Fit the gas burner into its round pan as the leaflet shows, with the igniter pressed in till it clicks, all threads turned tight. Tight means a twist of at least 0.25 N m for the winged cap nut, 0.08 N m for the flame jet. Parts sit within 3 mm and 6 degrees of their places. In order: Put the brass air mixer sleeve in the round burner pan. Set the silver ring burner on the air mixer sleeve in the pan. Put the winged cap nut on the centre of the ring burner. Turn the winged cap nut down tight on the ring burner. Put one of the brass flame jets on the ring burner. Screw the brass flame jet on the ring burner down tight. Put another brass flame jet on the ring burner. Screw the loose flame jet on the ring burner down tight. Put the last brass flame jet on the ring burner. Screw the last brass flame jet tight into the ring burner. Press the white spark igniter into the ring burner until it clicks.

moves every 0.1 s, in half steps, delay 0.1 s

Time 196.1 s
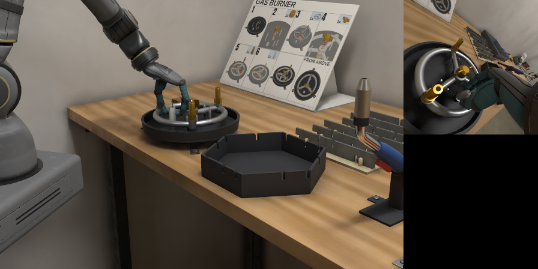C520 R482587534500600500596500474023t513522604i518557606m503556605e423493484

hold
hold
R500488500t500498500i499502499m500503500
R499470502t500492500i499508499m500509500
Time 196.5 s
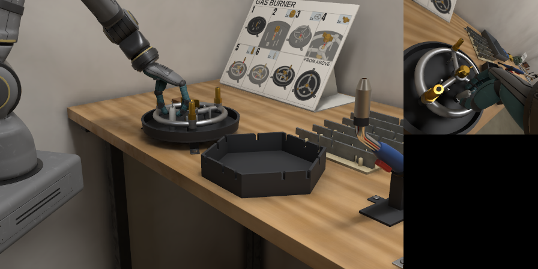C520 R482586534500600500596500474025t513521604i518558605m503558605e423493484

R499440502501500498500t500487500i500513500m500514500
R496414507504500498500i500511500
R485396524521500494500t500493500
R476390540539500488500
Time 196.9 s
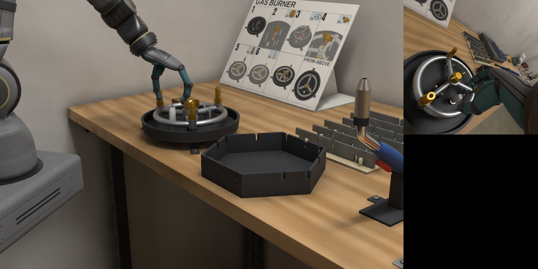C520 R481574536501600504596500473048t513509604i518570605m503570605e415491481

R476400543562500482500
R490420531578500480500e389500458
R517450499585500478500
R539478470579500478500
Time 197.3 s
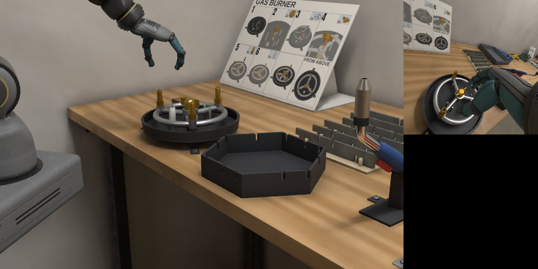C520 R481558542514586550596500473050t513508604i518570605m503571605e397490474

R541494461561498484500
R533500468540498490500
hold
R509500492
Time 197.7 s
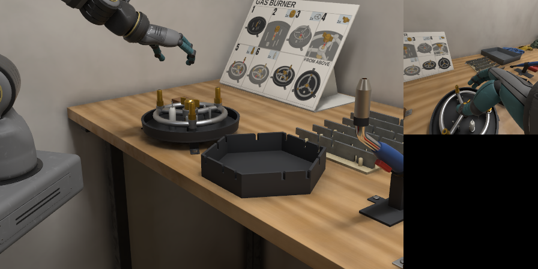C520 R486557537518571568597500474050t513508604i518570605m503571605e392491473

hold
hold
hold
hold
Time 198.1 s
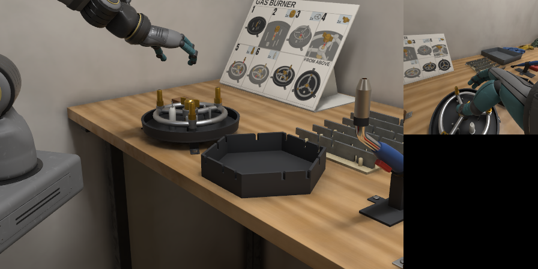C520 R486557537518571568597500474050t513508604i518570605m503571605e392491473

hold
hold
hold
hold
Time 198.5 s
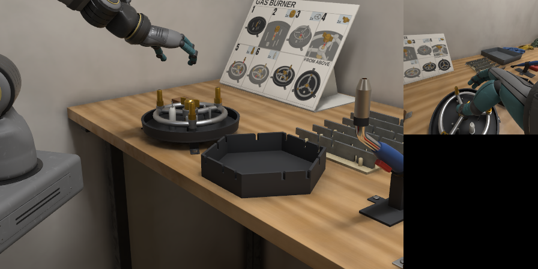C520 R486557537518571568597500474050t513508604i518570605m503571605e392491473

hold
hold
hold
hold
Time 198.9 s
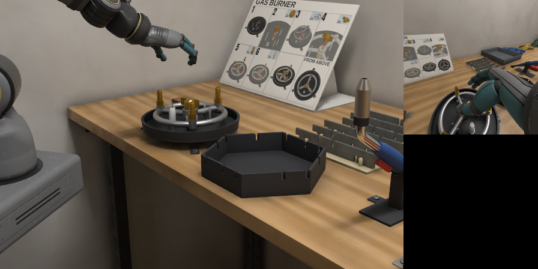C520 R486557537518571568597500474050t513508604i518570605m503571605e392491473

done
